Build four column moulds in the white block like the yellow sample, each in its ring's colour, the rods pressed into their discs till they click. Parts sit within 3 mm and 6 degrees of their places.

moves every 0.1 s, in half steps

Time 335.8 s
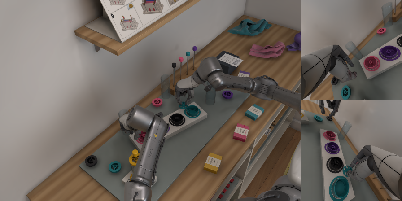C544 R520747499499600501402499517002t516537634i517563635m507549568r489546560e618744513 L462741448500600500556500417009t516467634i517432636m507453581r489456571e474709339

R564518506t501512496
R538524502t501512496
R517524500t501512496
R506518500t501512496
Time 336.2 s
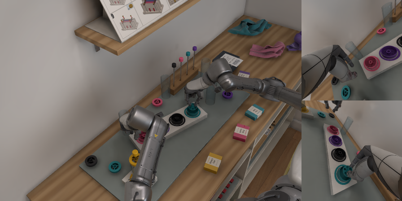C544 R529752500500600500401500517002t516537634i517563635m507549568r489546560e627748514 L462741448500600500556500417009t516467634i517432636m507453581r489456571e474709339

Rt501512496
R501500499t501512496
Rt501512496
Rt501512497
Rt501512497
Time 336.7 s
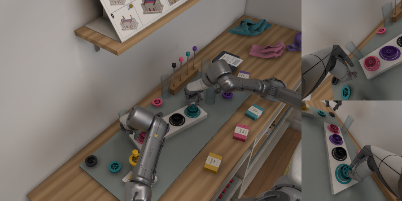C544 R530753500500600500401500517002t516537634i517563635m507549568r489546560e628748514 L462741448500600500556500417009t516467634i517432636m507453581r489456571e474709339

Rt501512496
Rt501512496
R500498497t501512496
Rt501512496
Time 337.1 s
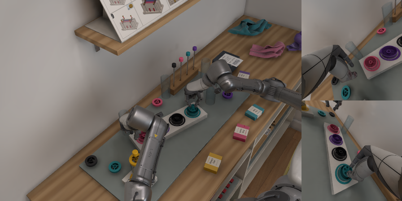C544 R529753500500600500401500517002t516537634i517563635m507549568r489546560e628748514 L462741448500600500556500417009t516467634i517432636m507453581r489456571e474709339

Rt501512496
Rt501512496
R501498499t501512496
Rt501512496
Rt501512496
Rt500512496
Rt500512496
Rt500512496
Rt500512496
R501500499t500512497
R503506500t500512497
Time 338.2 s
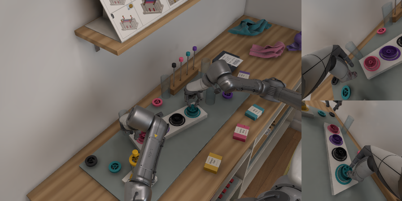C544 R529753500500600500401500517002t516537634i517563635m507549568r489546560e627748514 L462741448500600500556500417009t516467634i517432636m507453581r489456571e474709339

R503512500t500512496
R503518500t500512496
R501524499t500512496
R501528499t500512496
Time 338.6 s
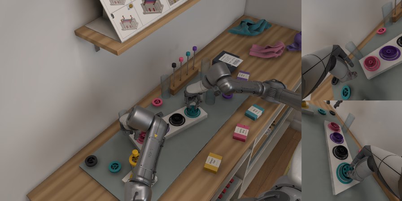C544 R529757500500600500401500517002t516537634i517563635m507549568r489546560e629750513 L462741448500600500556500417009t516467634i517432636m507453581r489456571e474709339

R501524499t500512496
R501516499t500512496
R501508499t500512496
Rt500512496
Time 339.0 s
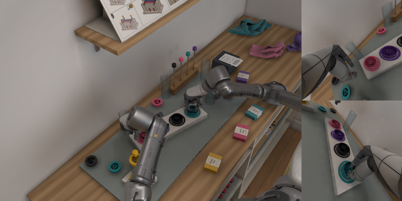C544 R529761500500600500401500517002t516537634i517563635m507549568r489546560e630753512 L462741448500600500556500417009t516467634i517432636m507453581r489456571e474709339

Rt500512496
Rt500512496
Rt500512496
Rt500507498i501493498
R501500499t500501500i500499500
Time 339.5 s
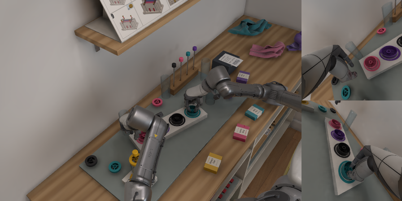C544 R529761500500600500401500517003t516537634i517564635m507549568r489546560e630753512 L462741448500600500556500417009t516467634i517432636m507453581r489456571e474709339

Rt500499500i500501500
hold
R503494500t500499500i500501500
R503482500t500498500i500502500
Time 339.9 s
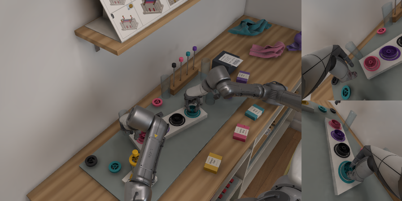C544 R529761500500600500401500517005t516536634i517565636m507549568r489546560e630753512 L462741448500600500556500417009t516467634i517432636m507453581r489456571e474709339

R501470499t500497500i500502500
R501466499
R503474497i500502500m500499503r500499503
R501486499i499501500m500499505r500499506
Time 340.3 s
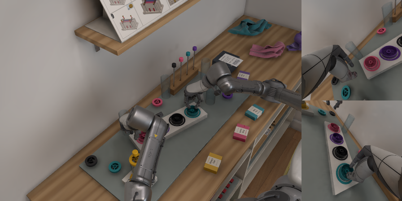C544 R529755500500600500401500517008t516533634i517567636m507548569r489545562e628750513 L462741448500600500556500417009t516467634i517432636m507453581r489456571e474709339

Ri499501500m500499508r500499506
Rm500499507r500499506
Rm499501504r500499505
R504490499t500497501i500503500m499500502
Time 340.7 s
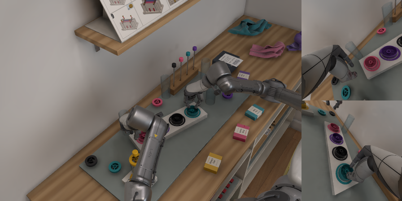C544 R529755500500600500401500517008t516533634i516568636m507547577r489544570e628749514 L462741448500600500556500417009t516467634i517432636m507453581r489456571e474709339

R507472502t499493500i500507500m500500502
R513452510t499490500i500509500m500500502
R525434520t498489500i499511500m500500502
R540428533t498489500i499511500m500500502
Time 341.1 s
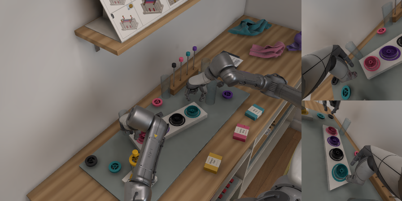C544 R533744503500600500401500517025t514522634i516580636m507547579r489544571e629744516 L462741448500600500556500417009t516467634i517432636m507453581r489456571e474709339

R558432549t498489500i500511500
R568440557t498491500i500509500
R569450558
R564464555
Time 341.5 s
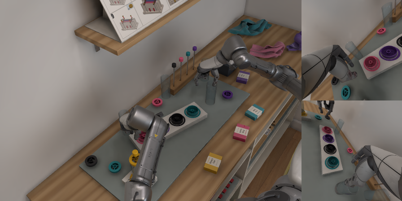C544 R547732516500600500401500517041t512512634i516590636m507547580r489544571e640736521 L462741448500600500556500417009t516467634i517432636m507453581r489456571e474709339

R556480546
R540496533
R524510519
R510516507
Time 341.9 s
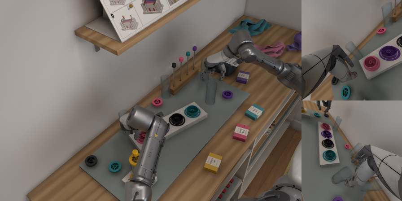C544 R554732522500600500401500517041t512511634i516590636m507547580r489544571e649734522 L462741448500600500556500417009t516467634i517432636m507453581r489456571e474709339

R503512500
hold
hold
hold
R501512499t500503500i500498500
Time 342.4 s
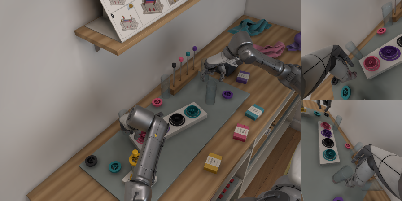C544 R554734522500600500401500517041t512511634i516590636m507547580r489544571e650735521 L462741448500600500556500417009t516467634i517432636m507453581r489456571e474709339

R501526499t501505500i500496500
R501530499
R501526499i500496500
R500516497i500495500
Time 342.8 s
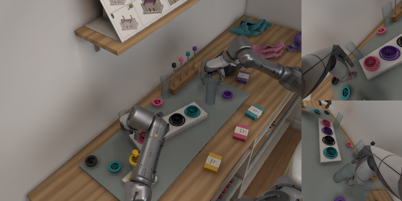C544 R554740523500600500401500517034t513516634i516586636m507547580r489544571e652739520 L462741448500600500556500417009t516467634i517432636m507453581r489456571e474709339

R500508497t500501500i500495500
Rt500502500i500494500
R503498497t500503500i500494500
Rt500504500i500494500
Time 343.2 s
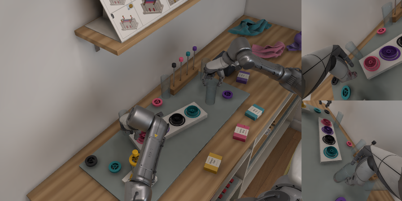C544 R554741522500600500401500517030t513517634i516580636m507547580r489544571e652739520 L462741448500600500556500417009t516467634i517432636m507453581r489456571e474709339

R501496499t500503499i501495499
R501486499t500509499i501490498m500500497r500500498
R501474499t501516497i502485496r500500497
R501460499t501517497m500500496r500500497
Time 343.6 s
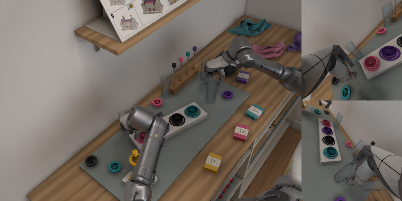C544 R554738522500600500401500517029t513517634i516578635m507547578r489544569e651738520 L462741448500600500556500417009t516467634i517432636m507453581r489456571e474709339

R500452497t502518497i502484497m500500497r500500497
R500456497t501517497m500500497r500500497
R501468499t501517497m500500497r500500497
R501482499t501516497m500500497r500501497
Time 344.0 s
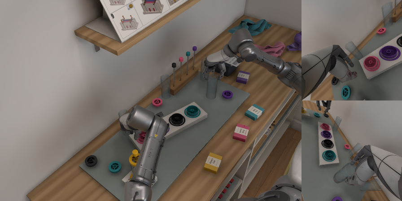C544 R554730522500600500401500517028t513519634i517579636m507547574r489544565e649733522 L462741448500600500556500417009t516467634i517432636m507453581r489456571e474709339

Rt501516497m500500497r500501497
Rt501516497m500500497r500501497
Rt501516497m500500497
R500498494t501516498m500501497r500501498
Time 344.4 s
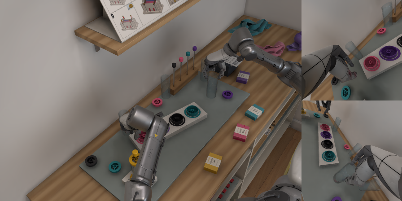C544 R554729523500600500401500517028t513519634i517579636m507547570r489545561e649732522 L462741448500600500556500417009t516467634i517432636m507453581r489456571e474709339

R490494487t501516498
R478490477t501516497
R465486467t501517497
R454482458t501517497
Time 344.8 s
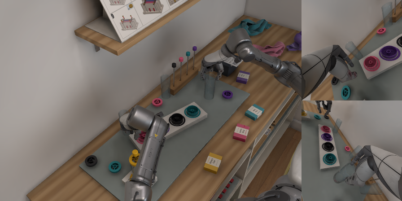C544 R550728518500600500402500517029t513518634i517578636m507548568r489546560e644731523 L462741448500600500556500417009t516467634i517432636m507453581r489456571e474709339

R445480448499498501500t501517497
R439480442t501517497
R442484445t501517497
R447488448t501517497
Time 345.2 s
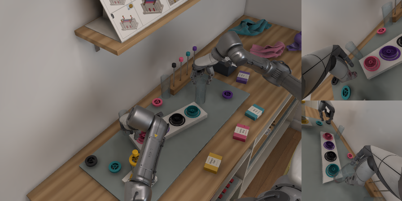C544 R537724507500600499401500516029t513518634i517578636m507548568r489546560e629728522 L462741448500600500556500417009t516467634i517432636m507453581r489456571e474709339

R457496458500500503500t501517497
R468504467t502517497
R482510481t502517497
R493514490t502517497
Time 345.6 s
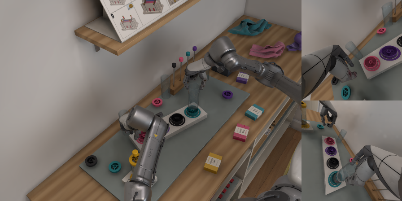C544 R529725500500600499401500516029t513518634i517578636m507548568r489546560e621729520 L462741448500600500556500417009t516467634i517432636m507453581r489456571e474709339

R500512497t502517497
Rt502517497
Rt502517497
R501498499
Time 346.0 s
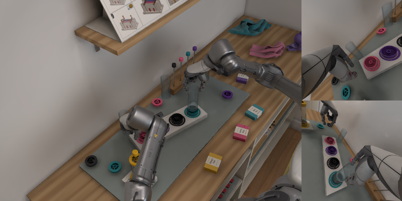C544 R529727500499600499401499516029t513518634i517578636m507548568r489546560e621730520 L462741448500600500556500417009t516467634i517432636m507453581r489456571e474709339

hold
hold
R503502500
R503508500
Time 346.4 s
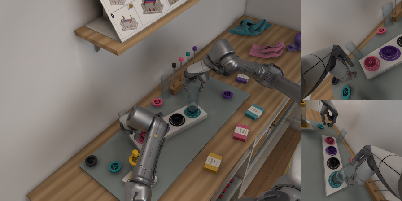C544 R529728500499600499401499516029t513518634i517578636m507548568r489546560e621730520 L462741448500600500556500417009t516467634i517432636m507453581r489456571e474709339

R501516499
R501520499e499520493
R501524499
R503524497
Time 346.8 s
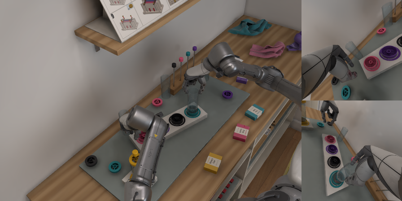C544 R529732500499600499401499516029t513518634i517578636m507548568r489546560e622734519 L462741448500600500556500417009t516467634i517432636m507453581r489456571e474709339

R503516497
R501510499
R501504499
hold
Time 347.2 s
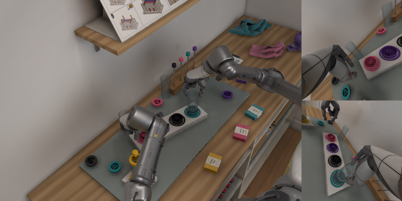C544 R529735500499600499401499516029t513518634i517578636m507548568r489546560e623736518 L462741448500600500556500417009t516467634i517432636m507453581r489456571e474709339

hold
R503498500t501508499i500491498
R503500500t500501500i500499500
Rt500499500i500501500
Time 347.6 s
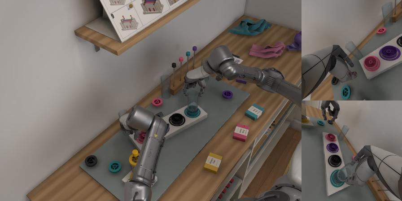C544 R529735500499600499401499516030t513517634i516579636m507548568r489546560e623736518 L462741448500600500556500417009t516467634i517432636m507453581r489456571e474709339

R503496497
R503480497t500499500i500501500
R501462501
R505448514t499496500i500505500m500500501r500500501
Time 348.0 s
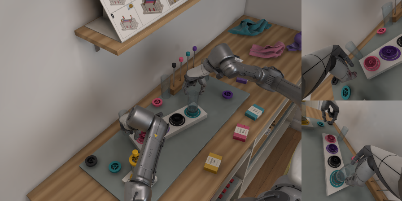C544 R529732500499600499401499516032t513516634i516581636m507548568r489546560e622734519 L462741448500600500556500417009t516467634i517432636m507453581r489456571e474709339

R513442531t499493500i500509500m500499506r500498505
R526450559i500509500m500498508r500497507
R532466583t500497500m500499508r500498507
R535482594t500501500m500500506r500500506
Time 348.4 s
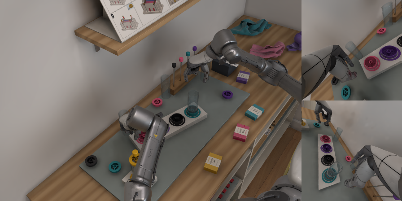C544 R533722512499600499401499516042t512510634i516590636m507546576r489543567e626726522 L462741448500600500556500417009t516467634i517432636m507453581r489456571e474709339

R536490596501500499500r500500504
R536494596t500501500
R536498596m500500501
R538502594
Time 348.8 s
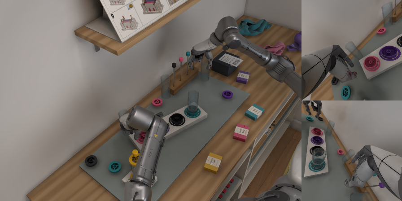C544 R540721533500600499401500516041t512511634i516591636m507547580r489543571e635723524 L462741448500600500556500417009t516467634i517432636m507453581r489456571e474709339

R538506594
R536508596
R535512594
R534518584
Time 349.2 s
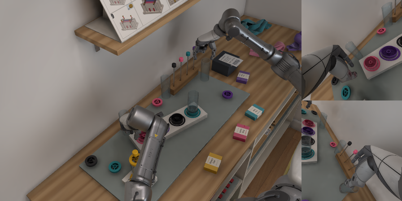C544 R548723555500600499401500516041t512511634i516591636m507547580r489543571e640721525 L462741448500600500556500417009t516467634i517432636m507453581r489456571e474709339

R528524573503502500500
R523530556
R516534537
R508532520
